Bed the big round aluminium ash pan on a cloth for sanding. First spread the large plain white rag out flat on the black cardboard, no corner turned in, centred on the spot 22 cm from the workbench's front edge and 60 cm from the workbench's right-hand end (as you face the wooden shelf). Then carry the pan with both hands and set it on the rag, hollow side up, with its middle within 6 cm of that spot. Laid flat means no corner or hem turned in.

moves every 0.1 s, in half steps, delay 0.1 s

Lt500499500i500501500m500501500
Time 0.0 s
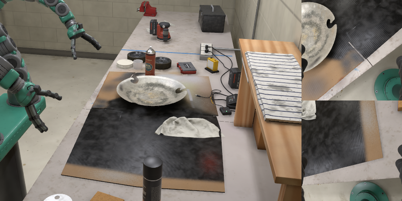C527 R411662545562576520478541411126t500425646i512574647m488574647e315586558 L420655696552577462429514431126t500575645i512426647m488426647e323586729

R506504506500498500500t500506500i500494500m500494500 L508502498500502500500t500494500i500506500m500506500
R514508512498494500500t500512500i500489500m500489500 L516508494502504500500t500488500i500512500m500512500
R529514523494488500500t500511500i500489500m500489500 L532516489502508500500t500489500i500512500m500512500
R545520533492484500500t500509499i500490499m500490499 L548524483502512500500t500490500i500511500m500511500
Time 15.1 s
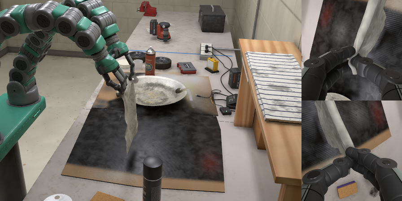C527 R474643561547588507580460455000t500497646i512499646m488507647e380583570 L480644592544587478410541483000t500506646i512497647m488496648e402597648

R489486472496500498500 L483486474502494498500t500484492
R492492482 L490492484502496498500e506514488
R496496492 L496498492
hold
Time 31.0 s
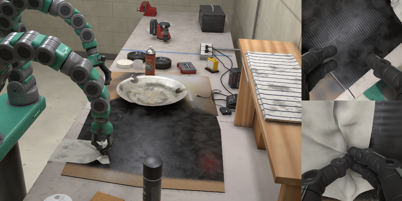C527 R453725577500600500600500492000t500495645i512503647m488504647e406614578 L444682656529591470427500431042t500530645i512471646m488471646e369586683

R530500495
R534502493500502500500
R538502491
R544500489
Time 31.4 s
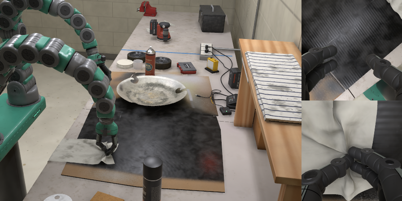C527 R459725576500600500600500491000t500495645i512503647m488504647e410616578 L444682656529591470427500431042t500530645i512471646m488471646e369586683

R546500489500502500500
R544500489
R544500489
R542502489498502498500
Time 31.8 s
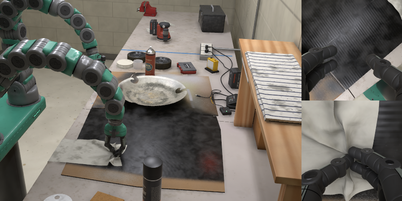C527 R469725574499600501600501490000t500495645i512503647m488504647e417620578 L444682656529591470427500431042t500530645i512471646m488471646e369586683

R540500489
R532502493500502500500
R524502495
R518500496
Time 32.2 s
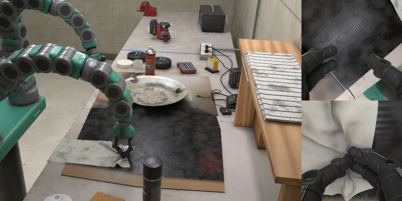C527 R477725572499600500599501489000t500495645i512503647m488504647e423624578 L444682656529591470427500431042t500530645i512471646m488471646e369586683

hold
R502500500
hold
hold
hold
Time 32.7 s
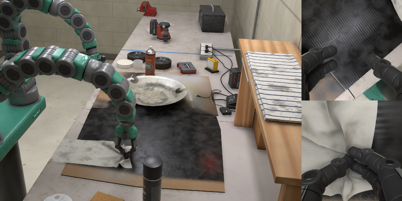C527 R479725571500600500599500489000t500495645i512503647m488504647e424625578 L444682656529591470427500431042t500530645i512471646m488471646e369586683

Rt500527482i500478487m500479488
Rt500512491i500493494m500493494
Rt500491499i500512499m500511499
Rt500482500i500519500m500519500
Rt500479502i500521501m500521502
Rt500487501i500513501m500513501
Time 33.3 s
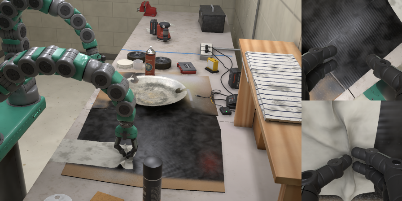C527 R479725571500600500599500489006t500488644i512511645m488512645e424625578 L444682656529591470427500431042t500530645i512471646m488471646e369586683

Ri500505500m500504500
Rt500500501
Rt500500501
Rt500504499i500497500m500497500
R502500500t500508497i500494499m500494499
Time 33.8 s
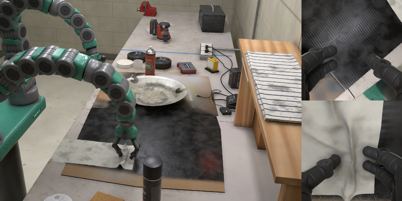C527 R479725571500600500599500489031t500475646i512524646m488523646e424625578 L444682656529591470427500431042t500530645i512471646m488471646e369586683

R504500500t500500499i500500501m500500501
R506500500t500497501
R506500498i500503501m500503501
R508500498
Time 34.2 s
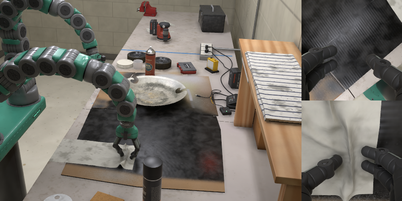C527 R480725571500600500599500489028t500477645i512522647m488522647e425626578 L444682656529591470427500431042t500530645i512471646m488471646e369586683

R508500500i500501500
R508502500
R506502498
R506500498m500501500
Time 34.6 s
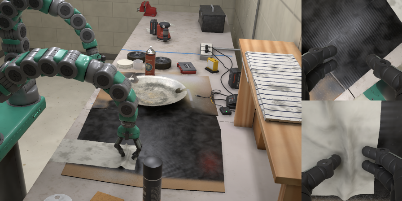C527 R481725571500600500599500489029t500476646i512522647m488522647e426627578 L444682656529591470427500431042t500530645i512471646m488471646e369586683

R506500498
R506502500
hold
R500498500
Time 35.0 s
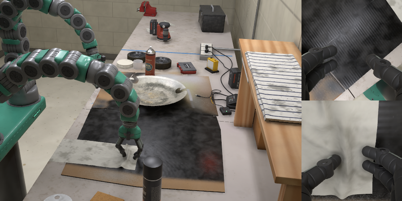C527 R483725571500600500599500489030t500476646i512523647m488523647e427627578 L444682656529591470427500431042t500530645i512471646m488471646e369586683

R500490500
R504484498498500494500
R514484498498500484500
R522486497499500476500
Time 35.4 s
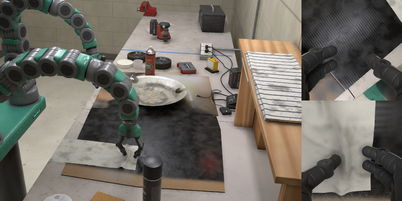C527 R483723571503600499599497489030t500476646i512523647m488523647e426626579 L444682656529591470427500431042t500530645i512471646m488471646e369586683

R530490497497500472500
R524500499497500476500
R516510498498500486500
R512514498
